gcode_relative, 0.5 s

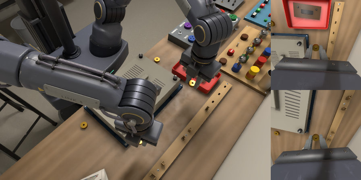R 536 -140 97, 0 0 -100, 95 32 0, 24. L 541 130 97, 0 0 -100, 100 -6 0, 22. Base. Camera 664 -270 639, -39 39 -84, 74 67 -3

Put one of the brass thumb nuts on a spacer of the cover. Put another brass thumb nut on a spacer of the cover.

T1 G91 G1 X-52.1 Y0.7 Z25.9 A0.0 B-0.1 C56.5 S17.7
T2 G91 G1 X-53.2 Y0.7 Z24.3 A-0.1 B-0.3 C33.7 S17.7
